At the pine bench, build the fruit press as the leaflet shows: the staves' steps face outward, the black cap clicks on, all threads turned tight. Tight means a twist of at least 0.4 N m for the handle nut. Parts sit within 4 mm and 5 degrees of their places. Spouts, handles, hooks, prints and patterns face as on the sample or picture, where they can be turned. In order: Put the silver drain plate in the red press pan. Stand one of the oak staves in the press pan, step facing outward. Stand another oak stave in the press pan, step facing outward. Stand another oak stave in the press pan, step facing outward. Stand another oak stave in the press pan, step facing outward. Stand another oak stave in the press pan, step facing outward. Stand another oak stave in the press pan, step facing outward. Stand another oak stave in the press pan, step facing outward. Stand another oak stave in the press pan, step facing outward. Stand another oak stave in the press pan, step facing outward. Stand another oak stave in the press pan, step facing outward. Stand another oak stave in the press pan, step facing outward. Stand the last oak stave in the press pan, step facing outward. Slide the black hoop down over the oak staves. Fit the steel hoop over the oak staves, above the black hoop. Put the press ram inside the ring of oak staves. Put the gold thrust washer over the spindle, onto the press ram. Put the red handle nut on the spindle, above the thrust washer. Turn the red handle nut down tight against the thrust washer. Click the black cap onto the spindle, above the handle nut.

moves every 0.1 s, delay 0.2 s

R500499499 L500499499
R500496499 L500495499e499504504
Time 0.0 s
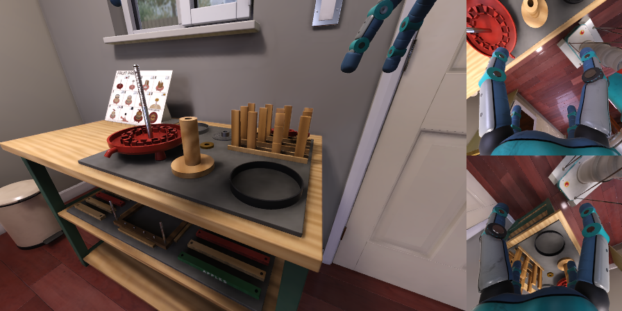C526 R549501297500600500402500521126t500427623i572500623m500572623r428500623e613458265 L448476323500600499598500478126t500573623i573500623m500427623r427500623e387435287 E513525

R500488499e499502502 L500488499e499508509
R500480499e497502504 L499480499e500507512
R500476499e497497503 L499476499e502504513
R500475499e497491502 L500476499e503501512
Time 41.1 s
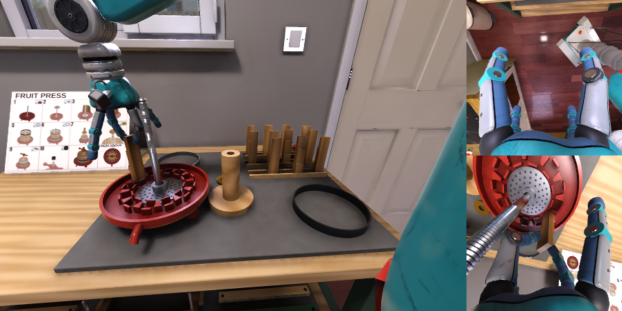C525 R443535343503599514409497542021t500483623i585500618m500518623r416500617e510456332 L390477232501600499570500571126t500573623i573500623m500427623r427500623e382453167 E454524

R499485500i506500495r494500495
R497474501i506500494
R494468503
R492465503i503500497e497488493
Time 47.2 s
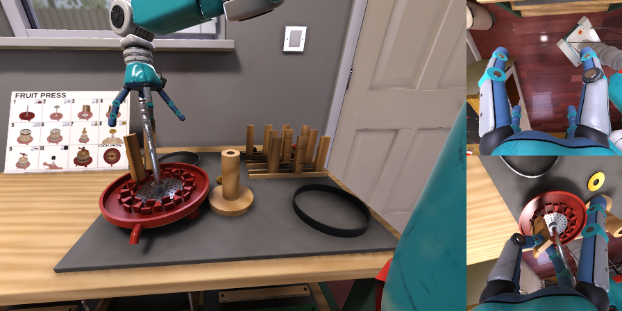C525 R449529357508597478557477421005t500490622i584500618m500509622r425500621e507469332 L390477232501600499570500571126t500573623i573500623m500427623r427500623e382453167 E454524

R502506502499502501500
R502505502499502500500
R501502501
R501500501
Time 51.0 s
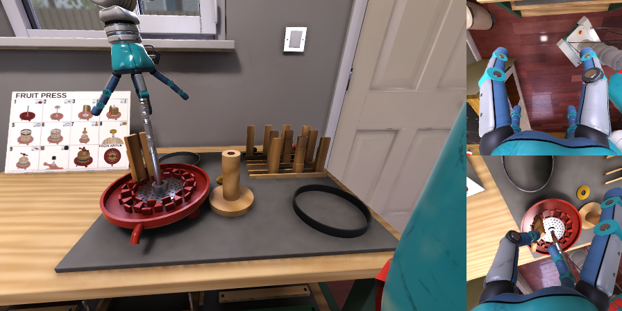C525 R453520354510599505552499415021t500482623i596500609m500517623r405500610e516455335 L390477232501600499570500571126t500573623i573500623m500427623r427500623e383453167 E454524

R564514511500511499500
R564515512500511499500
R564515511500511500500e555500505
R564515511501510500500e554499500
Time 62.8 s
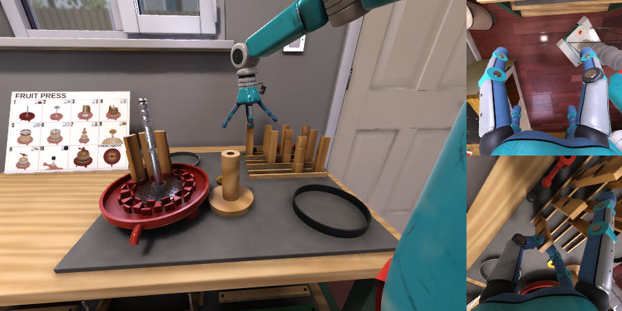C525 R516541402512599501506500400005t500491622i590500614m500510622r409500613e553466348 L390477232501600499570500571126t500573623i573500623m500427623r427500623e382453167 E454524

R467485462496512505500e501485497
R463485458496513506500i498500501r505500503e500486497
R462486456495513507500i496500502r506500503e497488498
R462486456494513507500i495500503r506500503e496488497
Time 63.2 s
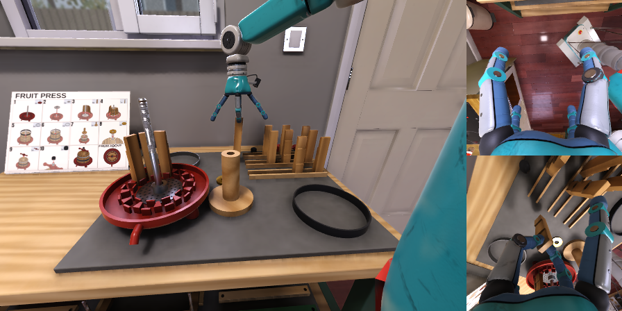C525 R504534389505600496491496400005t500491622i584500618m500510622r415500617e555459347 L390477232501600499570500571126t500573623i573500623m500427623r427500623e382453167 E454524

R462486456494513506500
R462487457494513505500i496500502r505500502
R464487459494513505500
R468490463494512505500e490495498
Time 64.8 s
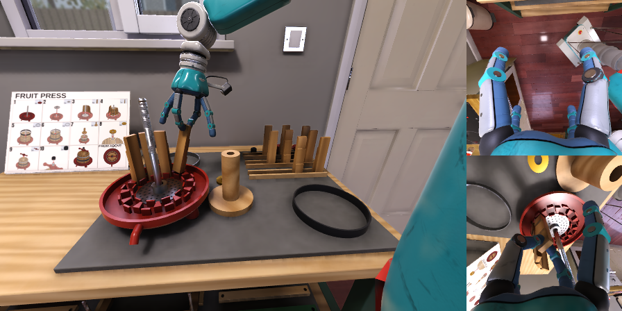C525 R472531354482597483460477412005t500491622i576500622m500510622r425500622e547454345 L390477232501600499570500571126t500573623i573500623m500427623r427500623e382453167 E454524

R504499500500500499500
R501499499501500498500
R496499497502500495500
R493499496504500493500
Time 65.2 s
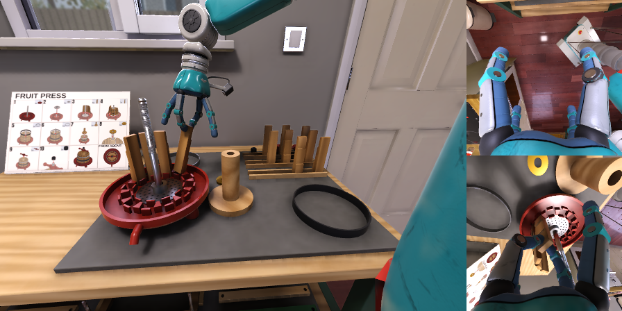C525 R473532354483597483459477412005t500491622i576500622m500510622r425500622e548454345 L390477232501600499570500571126t500573623i573500623m500427623r427500623e382453167 E454524

R490499494505500491500
R488500493505500490500
R487501493505500490500
R488501494505500490500
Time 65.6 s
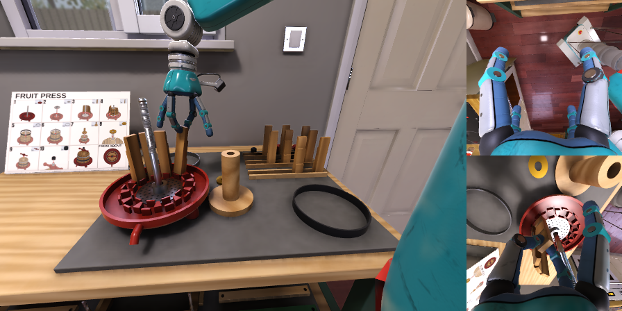C525 R470532353495599488457487411005t500491622i576500622m500510622r425500622e541453344 L390477232501600499570500571126t500573623i573500623m500427623r427500623e382453167 E454524

R491502494504500492500
R494502496502500495500
R497503498e491500496
R500504499
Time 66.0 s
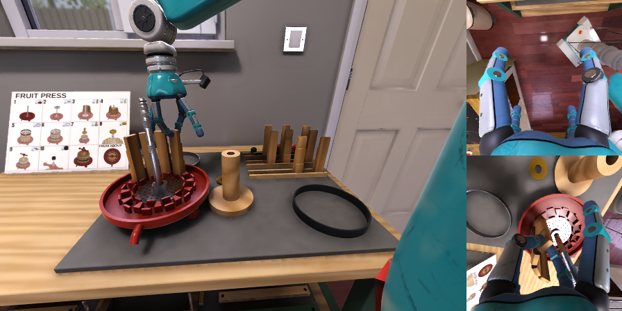C525 R465534351508600495457498410005t500491622i576500622m500510622r425500622e529453341 L390477232501600499570500571126t500573623i573500623m500427623r427500623e382453167 E454524

hold
hold
hold
Rt500510495m500484491
Rt500499500m500499500
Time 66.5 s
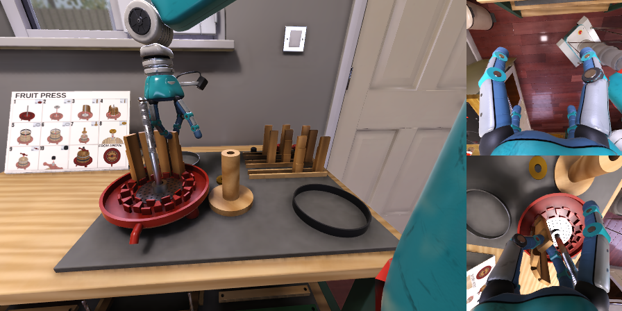C525 R465535351509599495456499410005t500491622i576500622m500510622r425500622e526453340 L390477232501600500570500571126t500573623i573500623m500427623r427500623e382453167 E454524

Rt500498500m500501500
Rt500498500m500503500
Rt500497499m500504499
hold
Rt500497500m500503500
Rt500497501i510500495m500503501r490500495
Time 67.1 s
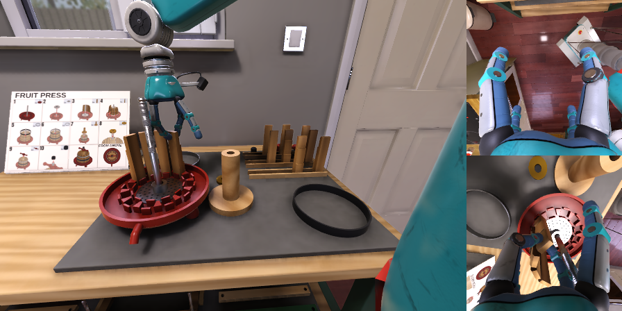C525 R465535351509599495456499410011t500488622i576500622m500513622r425500622e526453340 L390477232501600499570500571126t500573623i573500623m500427623r427500623e382453167 E454524

R501491501t500497501i514500492r486500492
R502479502i514500491m500502501r488500493
R504470505i509500493r489500493
R508468509t500499500i507500495r492500494
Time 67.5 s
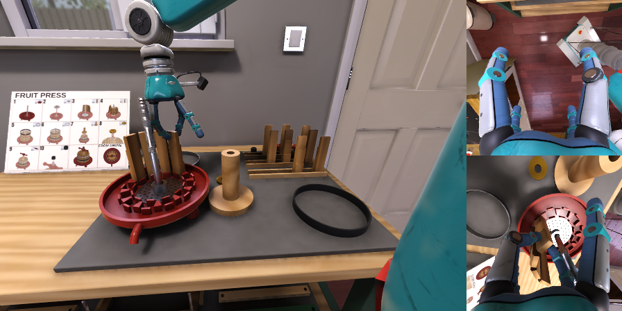C525 R465534351509599495456499410018t500484623i584500618m500516623r418500619e526453340 L390477232501600499570500571126t500573623i573500623m500427623r427500623e382453167 E454524

R521476515500497500500i506500495m500501500r493500495e520489503
R540493521500492500500i506500495r495500496e534492507
R554505526501488500500e545497509
R559511527501487499500e547504509
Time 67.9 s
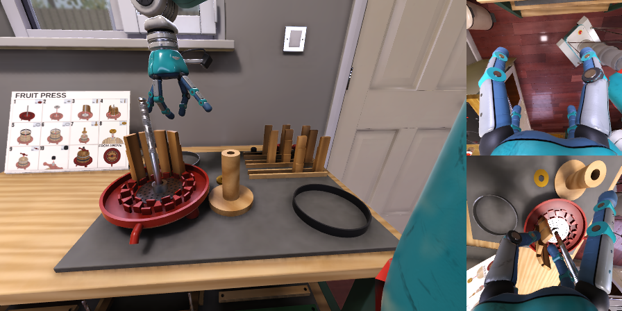C525 R469522355509599495458499409021t500483623i593500612m500517623r407500611e532448340 L390477232501600500570500571126t500573623i573500623m500427623r427500623e383453167 E454524

R559513527500487499500e545506506
R558514527500487499500e543506503
R558514527500487499500e542507500
R559513527501488500500e540507498
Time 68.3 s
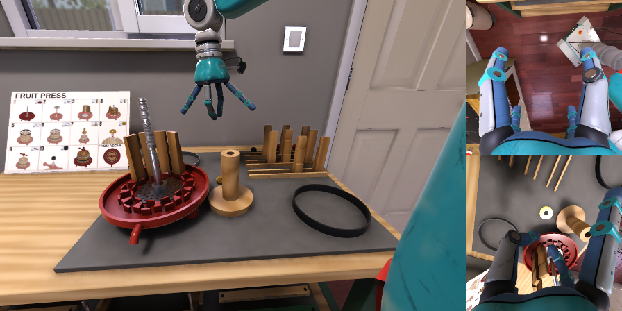C525 R493527367510599497476500403021t500483623i596500609m500518623r404500608e552448344 L390477232501600499570500571126t500573623i573500623m500427623r427500623e382453167 E454524

R558513526501488500500e538507496
R555512525500488499500e531508496
R546512521500490499500e522507497
R532514515501493499500
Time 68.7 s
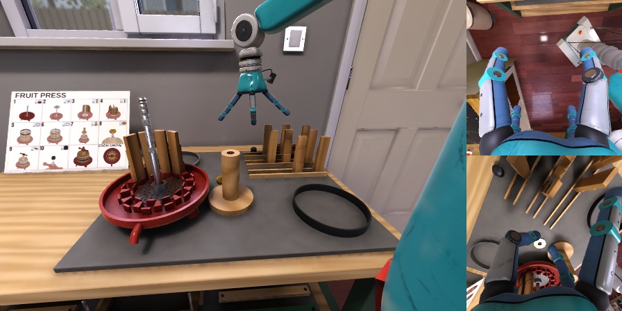C525 R519533379511599499495500400021t500483623i596500609m500518623r404500608e570451343 L390477232501600499570500571126t500573623i573500623m500427623r427500623e382453167 E454524

R517516508501496500500
R507519503
R502515501
R500507500
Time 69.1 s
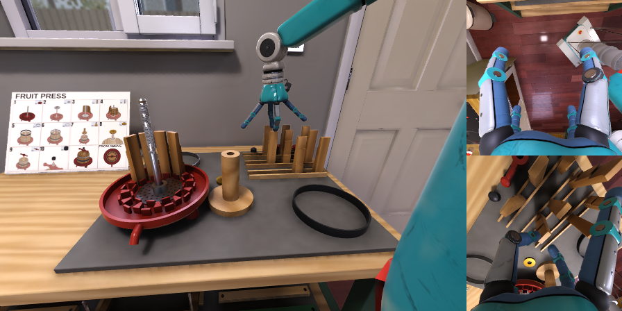C525 R534540386512599501506500400021t500483623i596500609m500518623r404500608e577455342 L390477232501600500570500571126t500573623i573500623m500427623r427500623e382453167 E454524

hold
R500498499500500500500
hold
Rt500504500m500495500
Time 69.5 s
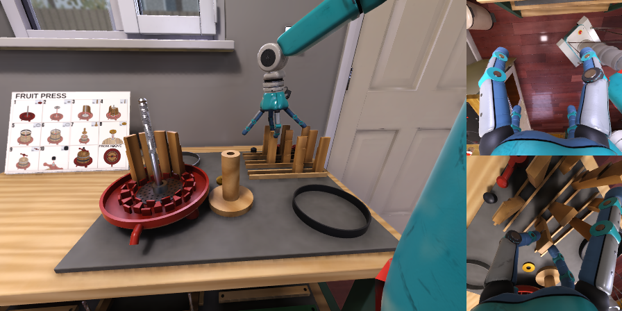C525 R534545386512599501506500400021t500483623i596500609m500518623r404500608e576457343 L390477232501600499570500571126t500573623i573500623m500427623r427500623e382453167 E454524

hold
Rt500504500
Rt500504500m500495500
Rt500504500m500495500
Rt500504500m500495500
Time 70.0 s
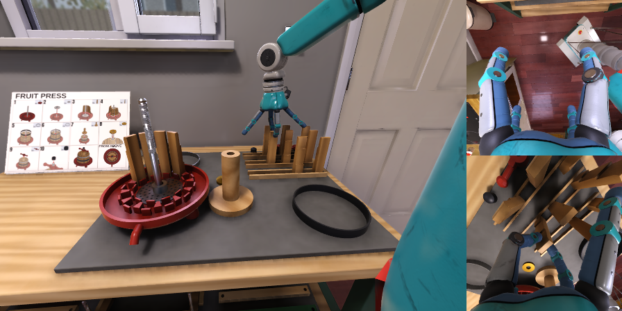C525 R534544386512599501506500400013t500487623i596500609m500513623r404500608e576457343 L390477232501600499570500571126t500573623i573500623m500427623r427500623e382453167 E454524

Rt500500499m500498499
Rt500508495i499500501m500487492r501500501
Rt500516490i496500503m500476483r504500503
Rt500521486i494500505m500471477r507500505
R501491499i494500505m500472478
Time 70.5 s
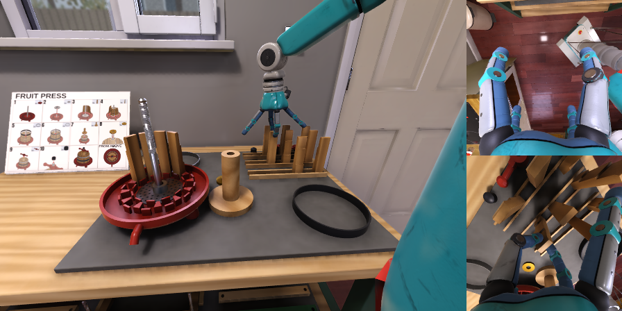C525 R534544386512599501506500400008t500488623i596500609m500510623r404500608e576457343 L390477232501600499570500571126t500573623i573500623m500427623r427500623e382453167 E454524

R501478499i495500504r505500504
R494471494500503501500i495500504r506500504
R483472485500509502500i495500504
R470478476499517505500i496500503r506500504
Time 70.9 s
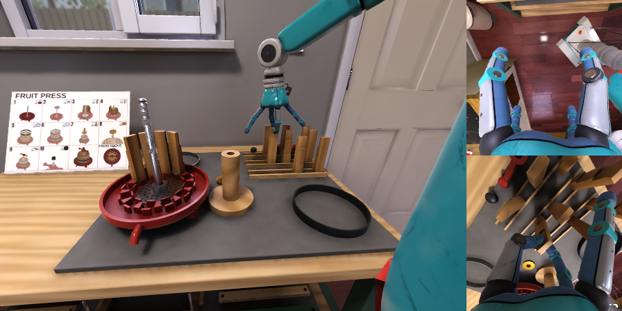C525 R534540386512599501506500400005t500490622i590500614m500509622r410500614e577455342 L390477232501600499570500571126t500573623i573500623m500427623r427500623e382453167 E454524

R458484467499525507500r506500503e492490499
R452489461498529508500r506500503e487489500
R450490459497529508500r506500503
R450490459496528508500
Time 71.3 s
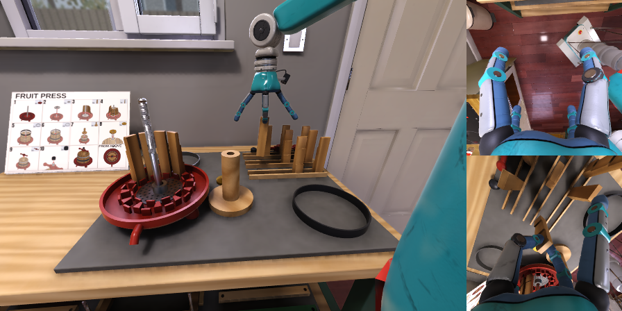C525 R522531377505600498482499402005t500490622i585500617m500509622r417500618e576451341 L390477232501600499570500571126t500573623i573500623m500427623r427500623e382453167 E454524

R450490460496528509500r504500502
R450490460495528509500e478491501
R452491461494527508500e475491501
R460497469495522506500e476494501
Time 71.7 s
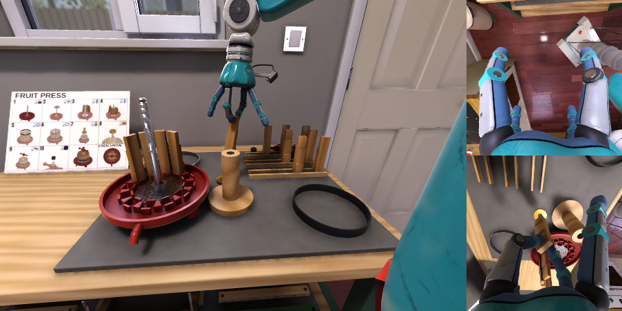C525 R499527359490599495443490418005t500490622i585500618m500509622r422500621e569448342 L390477232501600499570500571126t500573623i573500623m500427623r427500623e382453167 E454524

R472508481496514504500
R484511491498507503500
R495506497
hold
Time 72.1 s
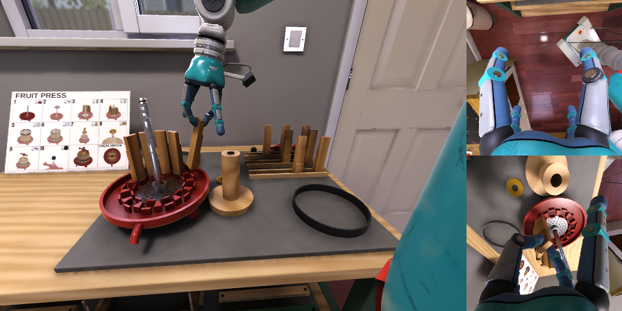C525 R481527345479598492422479441005t500490622i585500618m500509622r424500621e558445343 L390477232501600500570500571126t500573623i573500623m500427623r427500623e382453167 E454524

R501499500500500500500
hold
hold
R501498499
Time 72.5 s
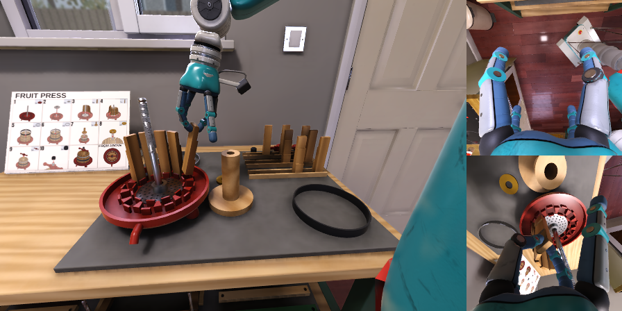C525 R479529345478597492421478443005t500490622i585500618m500509622r424500621e557446343 L390477232501600500570500571126t500573623i573500623m500427623r427500623e382453167 E454524

hold
R501502498502500501500
R500505497503500501500
R500504497502500501500
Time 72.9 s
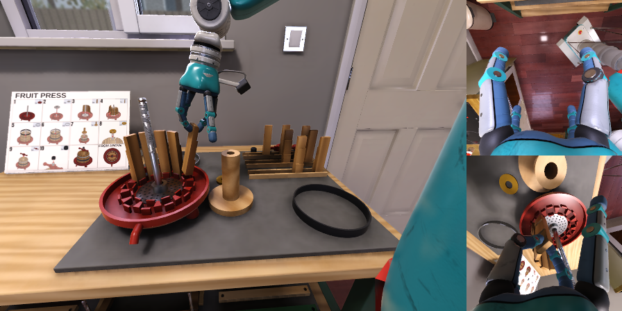C525 R479529345478597492421478443005t500490622i585500618m500509622r424500621e557446343 L390477232501600499570500571126t500573623i573500623m500427623r427500623e382453167 E454524

R501502498
R503500499
R504499499
R503499499
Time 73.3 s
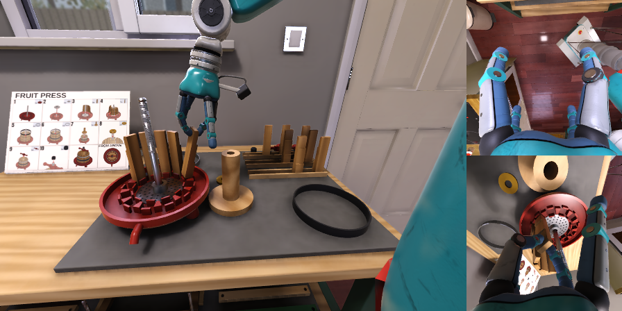C525 R479531344477597495421478442005t500490622i585500618m500509622r424500621e557446343 L390477232501600499570500571126t500573623i573500623m500427623r427500623e382453167 E454524

R501499499500500498500
R496499499499500494500
R491499500499500492500
R488500500499500490500
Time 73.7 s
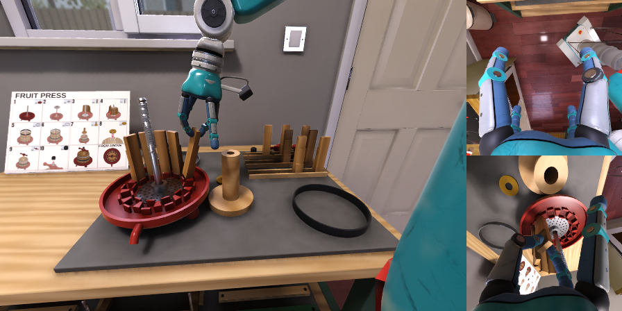C525 R480532344478597495421479442005t500490622i585500618m500509622r424500621e557447343 L390477232501600499570500571126t500573623i573500623m500427623r427500623e382453167 E454524

R487500500499500489500
R487500500500500489500
R487501500500500489500
R489502500499500492500
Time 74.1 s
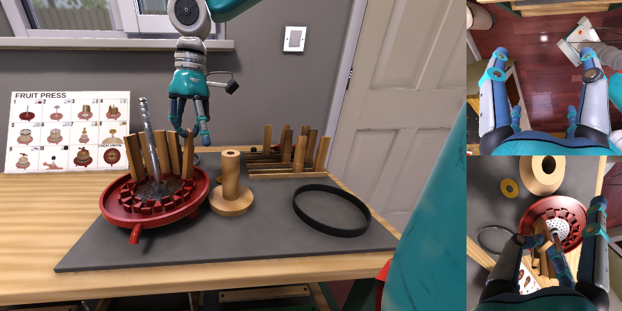C525 R476532344492599493419490443005t500490622i585500618m500509622r424500621e545447343 L390477232501600499570500571126t500573623i573500623m500427623r427500623e382453167 E454524

R493503500500500495500
R497503500
R500503500
Re498499499
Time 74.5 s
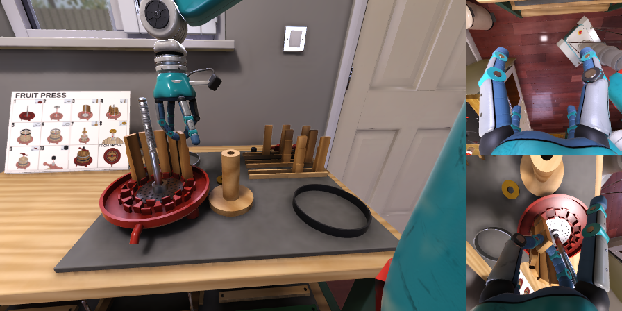C525 R471534344505600493418500443005t500490622i585500618m500509622r424500621e534449341 L390477232501600499570500571126t500573623i573500623m500427623r427500623e382453167 E454524

hold
hold
hold
Rt500515491m500478485
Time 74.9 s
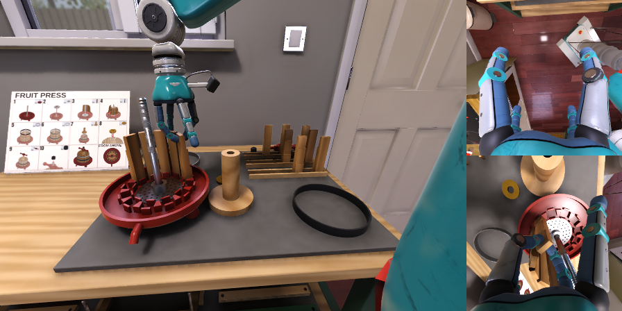C525 R471535345505600493418501443005t500490622i585500618m500509622r424500621e533449341 L390477232501600499570500571126t500573623i573500623m500427623r427500623e382453167 E454524

Rt500505497m500492496
Rt500499500m500501500
Rt500498500m500502500
Rt500497500m500503500
Rt500496500m500504500
Ri501500500m500504500r499500499
Ri504500497m500504500r492500496
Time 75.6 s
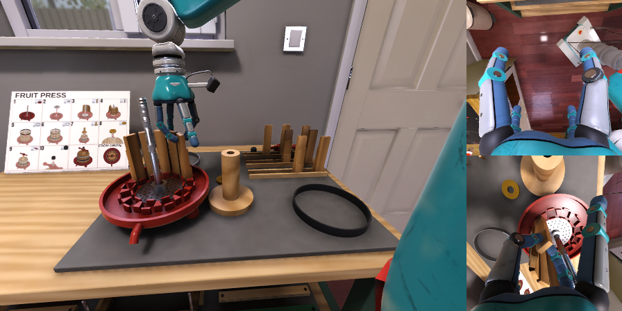C525 R471535345505600493418500443011t500488622i585500618m500512623r424500621e533449341 L390477232501600499570500571126t500573623i573500623m500427623r427500623e382453167 E454524

Rt500498500i505500497r489500494
Rt500498501i509500493r485500491
R501497499m500502501r488500492
R502486500i507500494r490500493
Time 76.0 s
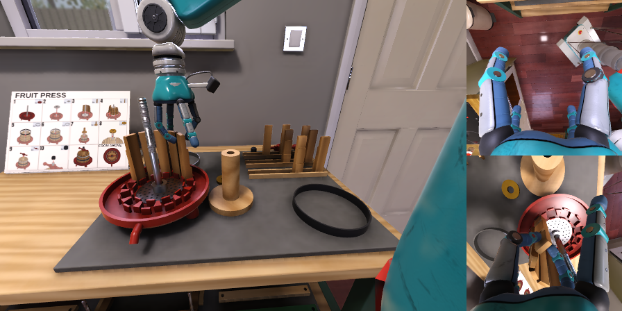C525 R471535345505600493418500443018t500484622i586500617m500516623r418500619e533449341 L390477232501600499570500571126t500573623i573500623m500427623r427500623e382453167 E454524

R505473502i505500496
R509468505499500500500r496500497
R512471510499502500500
R513481518500509499500e511491499
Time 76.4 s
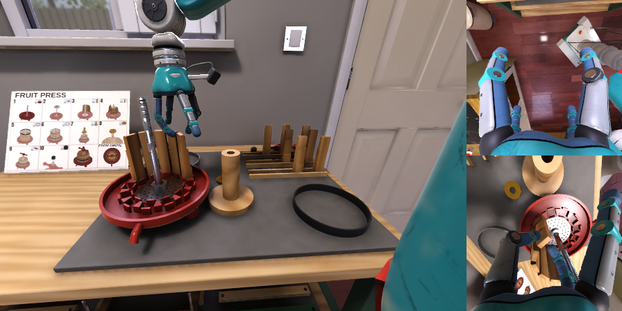C525 R472529345505600493418500443021t500483623i594500610m500517623r405500610e536446341 L390477232501600499570500571126t500573623i573500623m500427623r427500623e382453167 E454524

R514493525500517498500
R515501532501525497500
R518506536501532497500
R520507540501535497500
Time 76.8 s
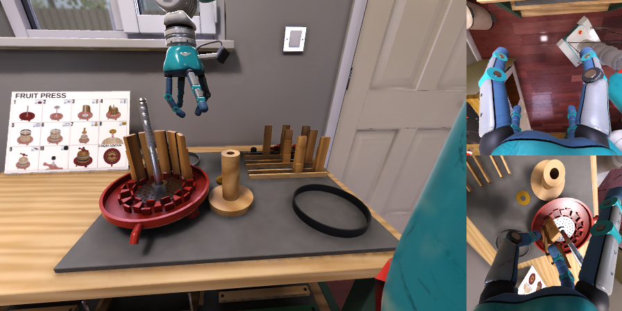C525 R477522353505600492411501454021t500483623i596500609m500518623r404500608e541443341 L390477232501600500570500571126t500573623i573500623m500427623r427500623e382453167 E454524

R523507543502535497500e502508504
R524507542503534497500
R526508539503534496500
R531509535503534496500
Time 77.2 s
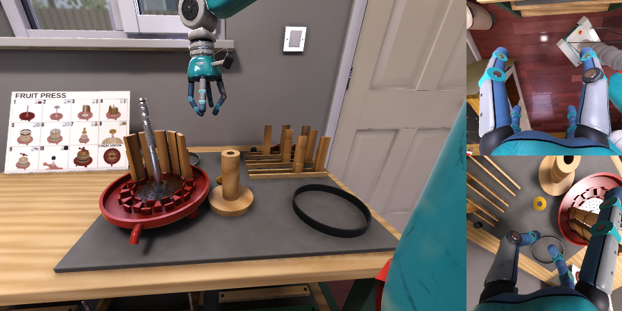C525 R486525370506599491400507504021t500483623i596500609m500518623r404500608e543447343 L390477232501600499570500571126t500573623i573500623m500427623r427500623e382453167 E454524

R534508532504534496500
R538508528505535496500
R541508524505534496500
R544508522505534496500e523507502
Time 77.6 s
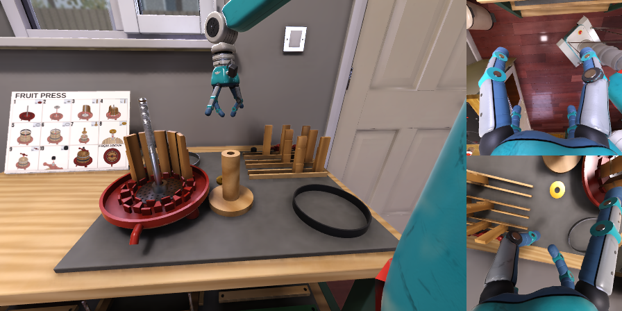C525 R499529386508599493416511554021t500483623i596500609m500518623r404500608e546452344 L390477232501600499570500571126t500573623i573500623m500427623r427500623e382453167 E454524

R545508520506534497500e525508503
R545508519507534497500e524506501
R543508518507532498500e523508501
R534511514506525499500
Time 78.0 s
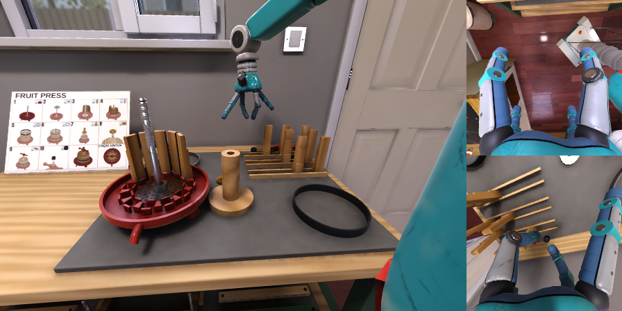C525 R518533397510599496455508589021t500483623i596500609m500518623r404500608e555455346 L390477232501600499570500571126t500573623i573500623m500427623r427500623e382453167 E454524

R523514510504517499500
R511517505502509499500
R503518501
R500511500
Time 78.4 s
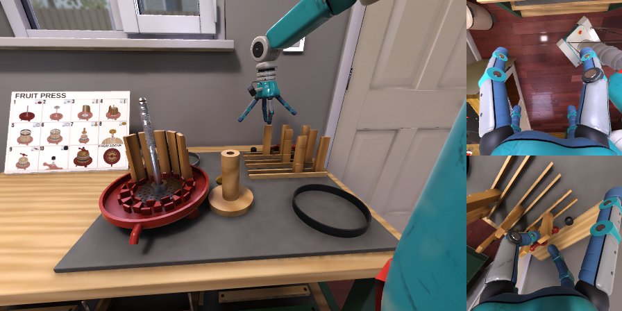C525 R532539403512599501492500600021t500483623i596500609m500518623r404500608e562458346 L390477232501600500570500571126t500573623i573500623m500427623r427500623e382453167 E454524

hold
hold
hold
Rt500504500m500495500
Rt500505500m500494500
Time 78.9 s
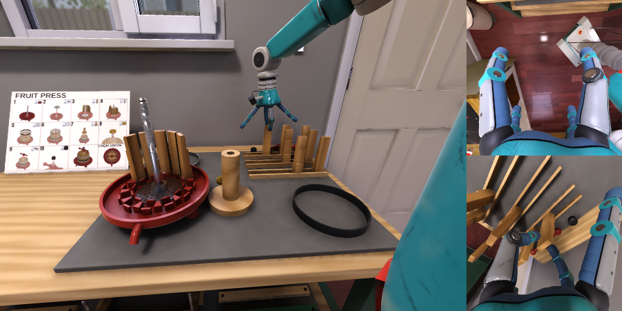C525 R533544404512599501495500600021t500483623i596500609m500518623r404500608e562461347 L390477232501600500570500571126t500573623i573500623m500427623r427500623e382453167 E454524

Rt500505500
Rt500505500m500494499
Rt500505500m500494500
Rt500505500m500494500
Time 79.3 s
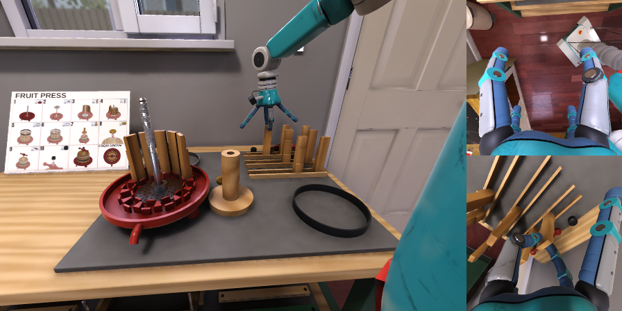C525 R533544404512599501494500600012t500488623i596500609m500513624r404500608e562461347 L390477232501600499570500571126t500573623i573500623m500427623r427500623e382453167 E454524

Rt500507495i499500501m500488493r501500501
R501499499t500515490i497500503m500477483r503500503
R501497499t500521484i494500505m500469473r506500505
R501485499i494500505m500471476r507500505
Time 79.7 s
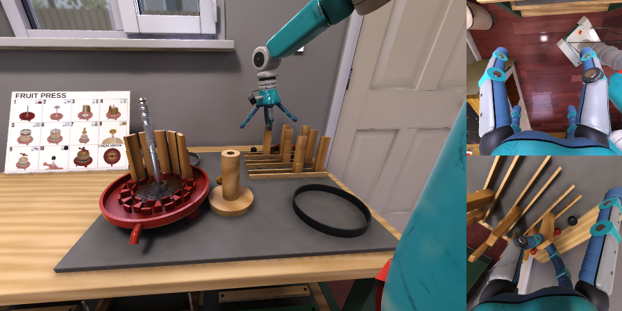C525 R533544404512599501494500600007t500490623i596500609m500510624r404500609e562461347 L390477232501600499570500571126t500573623i573500623m500427623r427500623e382453167 E454524

R501471499i494500505m500471477r506500505
R501458499500498500500i495500504m500471478r505500504
R500449498500495500500i495500504r506500504
R497442496501494499500e506474492
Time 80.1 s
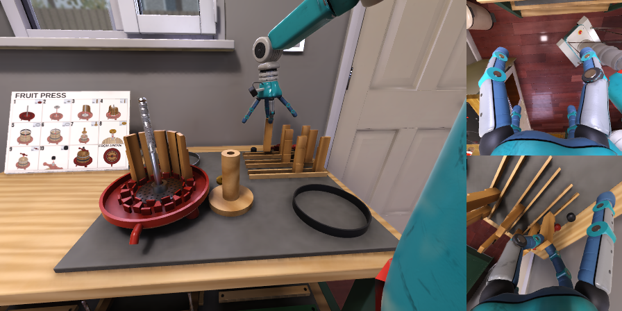C525 R533536404513599501494500600005t500490622i590500614m500509622r411500614e563458346 L390477232501600499570500571126t500573623i573500623m500427623r427500623e382453167 E454524

R491439491501493499500e503473491
R477448480501487498500m500471477r504500502e500476491
R465462470502481497500r504500502e496479493
R456476464502479496500r505500502e490482494
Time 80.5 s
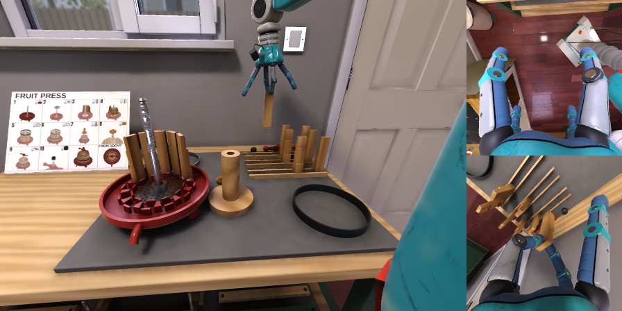C525 R530511401513599504483499599005t500491622i586500617m500509623r417500618e566448343 L390477232501600499570500571126t500573623i573500623m500427623r427500623e382453167 E454524

R451487460502480496500e483486496
R449493459502480496500r504500502e477489497
R449493459502480496500e472489497
R450493459501480496500e468490496
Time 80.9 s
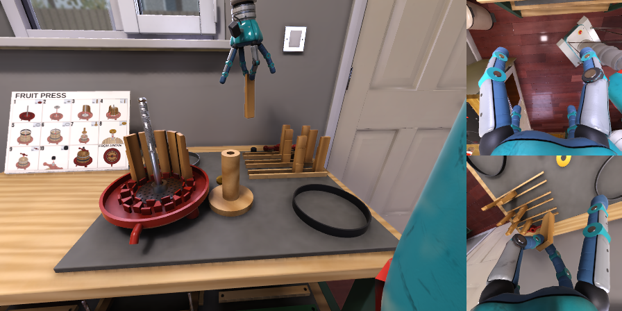C525 R510502385517598511454497589005t500491622i585500617m500509623r422500620e563439340 L390477232501600499570500571126t500573623i573500623m500427623r427500623e382453167 E454524

R450493459500480496500e463491494
R450493459500480496500e460492492
R449492459500480496500e457493489
R450492459500480495500e455496487
